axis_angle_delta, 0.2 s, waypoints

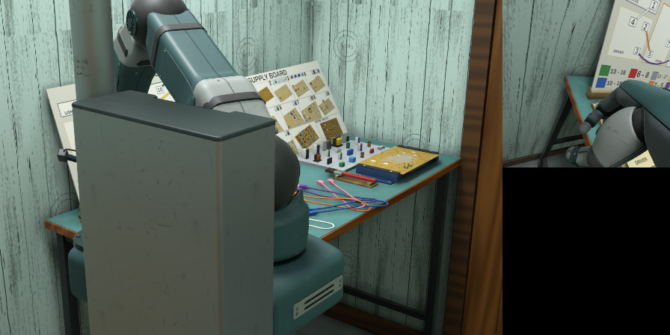R 253 655 122, -23 21 -95, 65 76 1, 11, tips 15 28 125, 16 65 125, 6 44 75. Base. Camera -634 -568 698, 73 61 -31, 64 -77 0

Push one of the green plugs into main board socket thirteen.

position: 10.2 -6.4 -0.3; rotation: 0.49 0.35 -0.80 34.7; gripper: 1.2; thumb: 0.0 0.0 0.0; index: 0.0 0.0 0.0; middle: 0.0 0.0 0.0
base: -0.1 0.0 -0.1
